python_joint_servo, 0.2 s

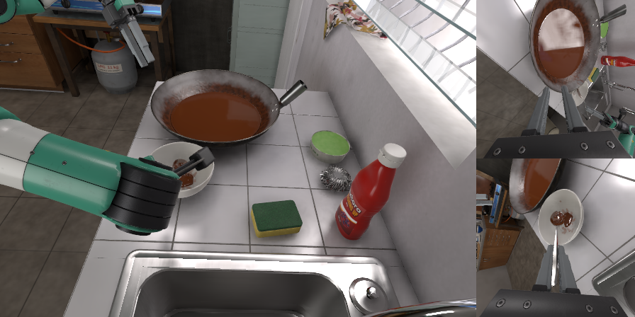R joints 17 20 64 -141 106 -42, 309 -139 109, -16 69 -71, 42 -60 -68, 9. L joints 42 -17 127 -141 103 25, 242 214 173, 45 -43 -79, 66 -43 61, 24. Torso joints 559. Base. Camera 416 -484 513, 9 71 -70, 100 -5 7
right.servo_j([0.297, 0.347, 1.111, -2.456, 1.847, -0.738])
right.gripper.move(0.009)
left.servo_j([0.727, -0.288, 2.210, -2.458, 1.796, 0.430])
left.gripper.move(0.024)
torso.move(0.559)
base.move(0.000, 0.000, 0.000)

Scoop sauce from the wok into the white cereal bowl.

right.servo_j([0.278, 0.500, 0.799, -2.446, 1.836, -0.493])
right.gripper.move(0.000)
left.servo_j([0.726, -0.287, 2.210, -2.459, 1.798, 0.431])
